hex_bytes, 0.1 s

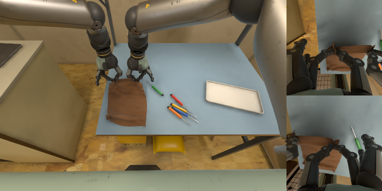R -31 492 446, -6 100 3, 96 5 27, 0, tips 0 -11 145, 23 77 145, 0 4 147, -23 77 146. L -152 494 443, 6 100 -6, 100 -6 3, 0, tips 0 11 143, 23 -77 145, 0 -6 143, -23 -78 145. Base. Camera 576, 0 82 57, 100 0 0

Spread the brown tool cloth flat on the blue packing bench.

85281E867800800800FFF8008008008008008008008008008008008008607FF860800800800FFF800800800800800800800800800800800800800800800
